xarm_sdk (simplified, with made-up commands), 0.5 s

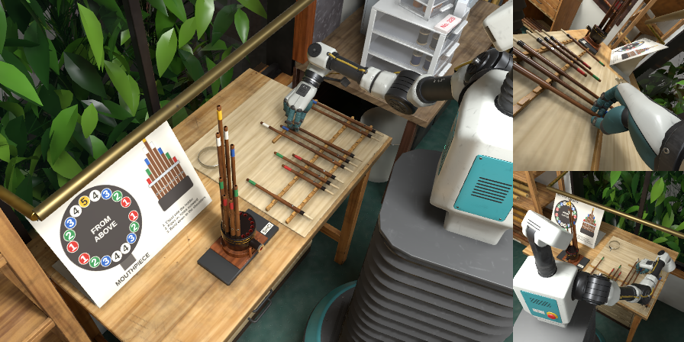R 487 -352 29, 7 22 -97, 26 94 23, 5, tips 15 38 124, 24 58 125, 6 58 125, -10 40 59, -21 40 54. Base. Camera 176 750 1136, 25 -60 -76, -92 -38 0
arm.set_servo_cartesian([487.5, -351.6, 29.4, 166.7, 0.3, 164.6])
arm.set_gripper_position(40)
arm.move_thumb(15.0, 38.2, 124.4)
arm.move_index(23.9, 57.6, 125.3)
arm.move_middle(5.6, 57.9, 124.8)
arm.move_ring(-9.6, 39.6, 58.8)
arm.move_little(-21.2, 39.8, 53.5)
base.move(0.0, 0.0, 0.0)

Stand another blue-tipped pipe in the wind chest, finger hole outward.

arm.set_servo_cartesian([488.7, -355.6, 67.1, 167.9, 0.6, 163.9])
arm.set_gripper_position(0)
arm.move_thumb(16.2, 51.3, 119.6)
arm.move_index(21.8, 50.6, 122.3)
arm.move_middle(5.6, 52.3, 122.3)
arm.move_ring(-9.6, 40.9, 57.4)
arm.move_little(-21.2, 41.0, 51.4)
base.move(0.0, -0.1, 0.0)
